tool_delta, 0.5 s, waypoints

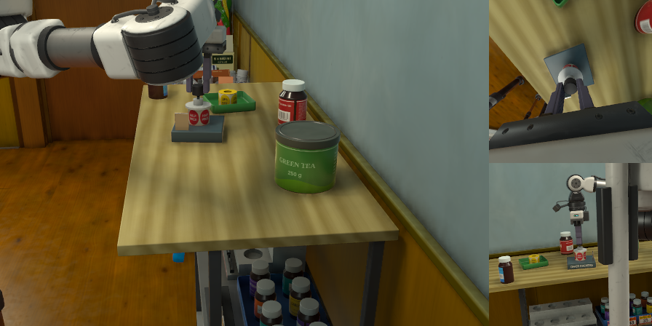R -92 291 1096, 0 100 0, 99 0 -13, 24. Base. Camera 394, 0 39 92, 100 -1 0

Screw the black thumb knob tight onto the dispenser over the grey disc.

R500500512500500500476 B500500500
